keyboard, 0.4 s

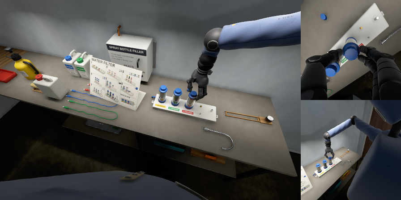R 276 641 542, 0 100 0, 44 0 -90, 45, tips 0 -34 177, 15 32 178, -15 33 178. Base. Camera 824, 0 80 61, 100 0 0

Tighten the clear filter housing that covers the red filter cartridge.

> a2 f1 s1 q43
